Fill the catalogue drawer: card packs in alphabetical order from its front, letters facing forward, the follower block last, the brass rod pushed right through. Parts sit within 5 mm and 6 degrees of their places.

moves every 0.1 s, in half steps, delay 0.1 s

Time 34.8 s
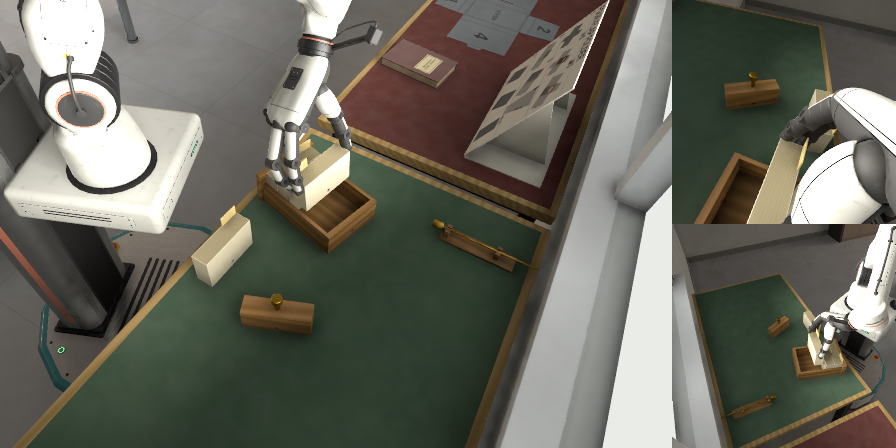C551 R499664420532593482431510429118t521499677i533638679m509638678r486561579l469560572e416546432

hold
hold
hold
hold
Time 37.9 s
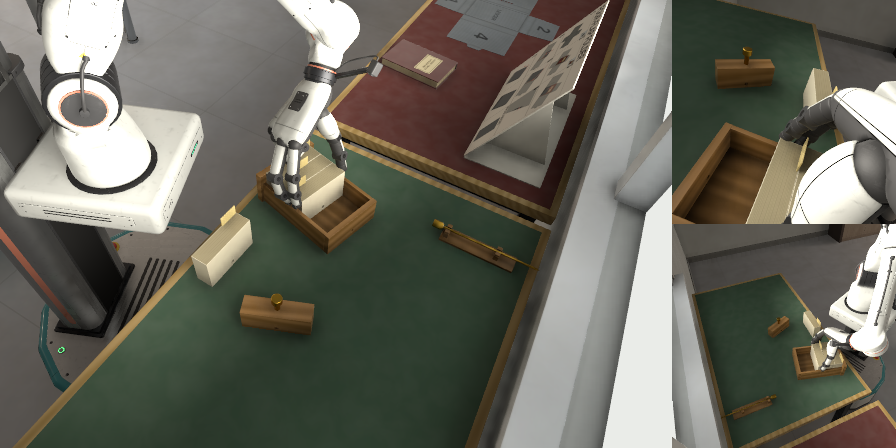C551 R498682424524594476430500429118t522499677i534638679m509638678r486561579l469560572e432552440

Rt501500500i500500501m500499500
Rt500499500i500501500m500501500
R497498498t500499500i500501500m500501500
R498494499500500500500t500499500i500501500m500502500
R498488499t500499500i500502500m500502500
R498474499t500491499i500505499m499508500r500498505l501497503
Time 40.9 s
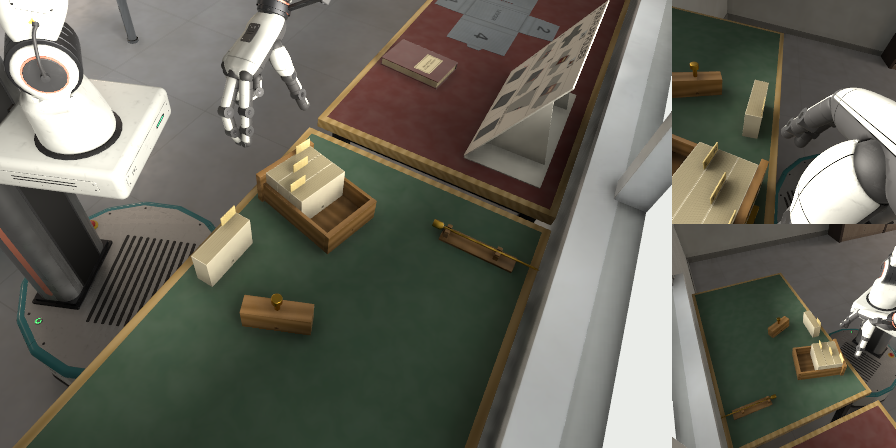C551 R475661446524594476430500429136t522486676i534647677m509648678r486557594l470555585e397547456

R484496452504494495500
R473496429506490495500
R467494415506488495500
R466494403506488495500
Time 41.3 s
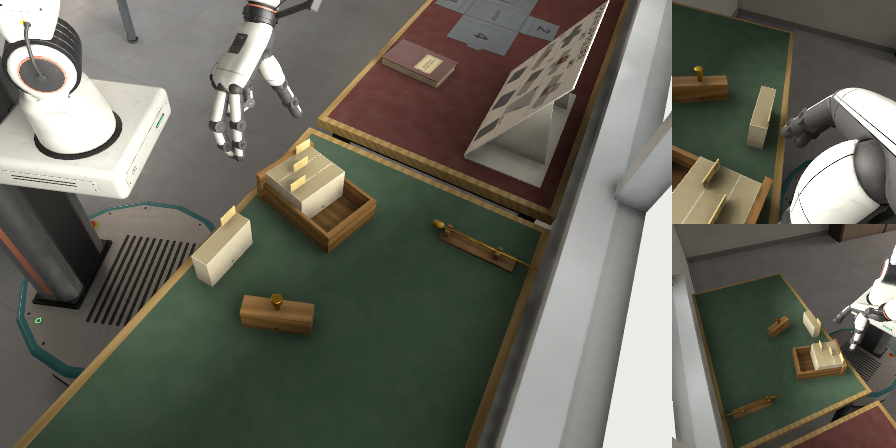C551 R471660435528594481434505425136t522486676i534647677m509648678r486557594l470555585e389545452

R465496401507488498500
R468504403506490505500
R470510404506490512500
R473518404506490522500
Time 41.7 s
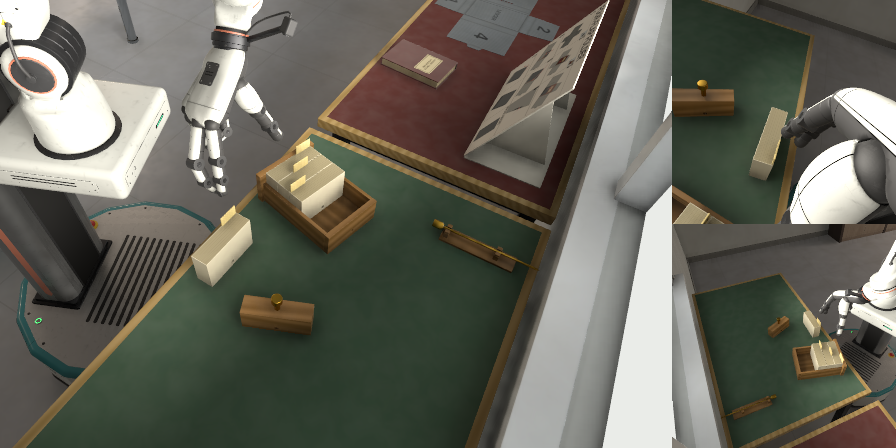C551 R464661414529595491441510420136t522486676i534647677m509648678r486557594l470555585e374543447

R474522405505490529500
R478526410505492529500
R479524419502492527500
R483520434500494523500
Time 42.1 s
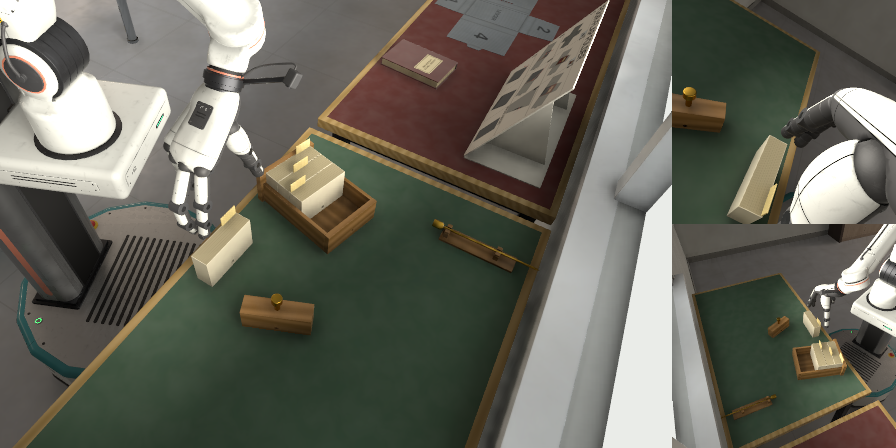C551 R457666394510599499446505416136t522486676i534647677m509648678r486557594l470555585e379544446

R488514453501496516500
R494506478500498507500
hold
hold
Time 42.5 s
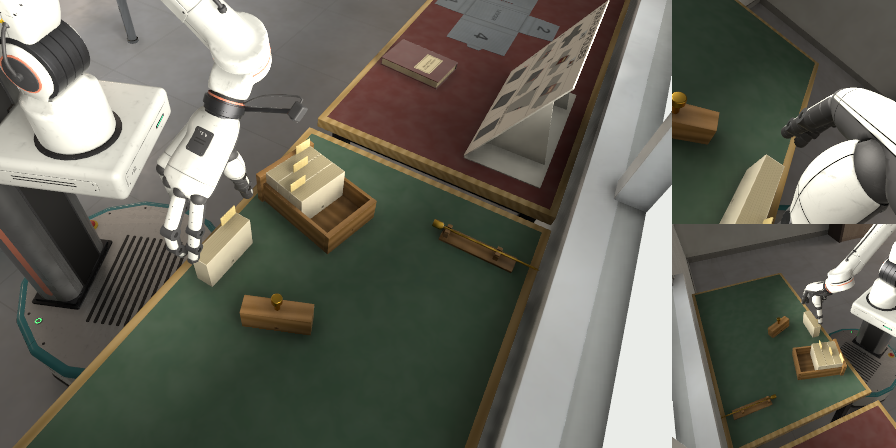C551 R455669386500600501448501414136t522486676i534647677m509648678r486557594l470555585e386545443

R500500500
hold
hold
R502500501
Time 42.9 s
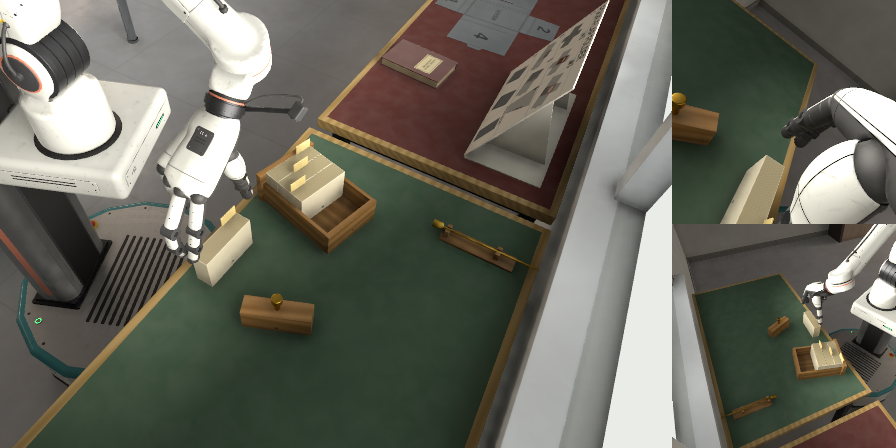C551 R455669386500600500448500414136t522486676i534647677m509648678r486557594l470555585e387545443

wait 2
R498498499
hold
R497510500
R496530502
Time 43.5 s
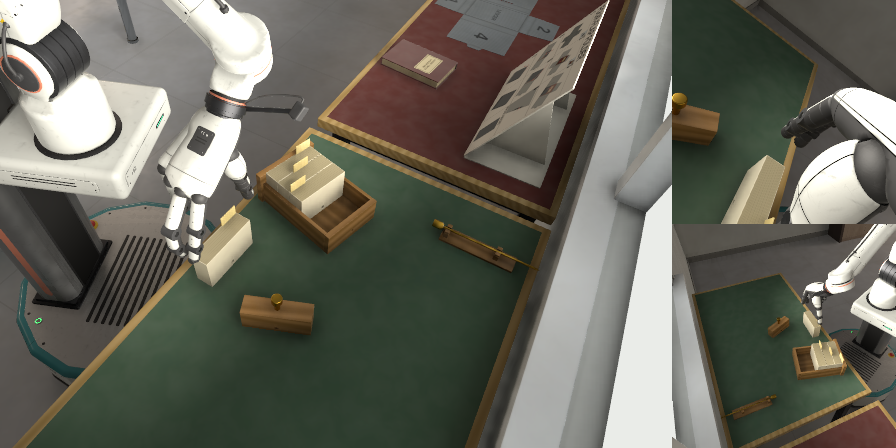C551 R455669386500600500448500414136t522486676i534647677m509648678r486557594l470555585e387545442

R498544503
R498546503
R497540500500500500500
R497536500
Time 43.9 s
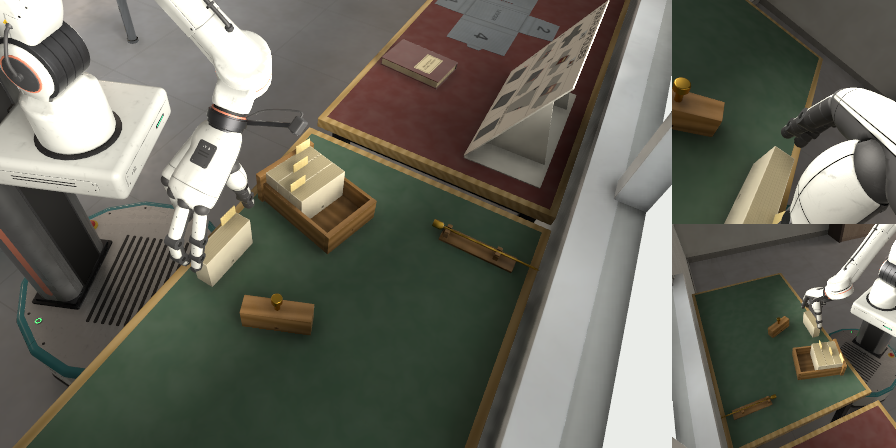C551 R454677386500600500448500415136t522486676i534647677m509648678r486557594l470555585e392546441

R497526500
R500512500
hold
hold
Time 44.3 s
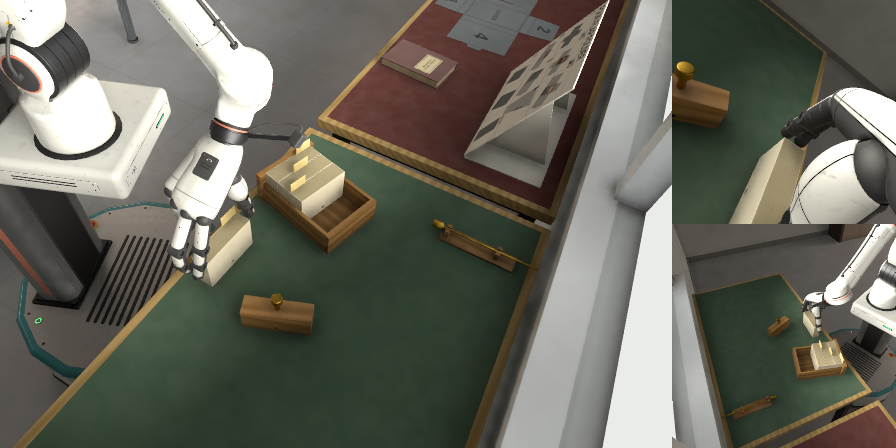C551 R454683387500600500448500415136t522486676i534647677m509648678r486557594l470555585e396547440

R497498500
Rt500505501i500493501m500495500
Rt500510501i500488501m500490500
Rt500513501i500488500m500489500
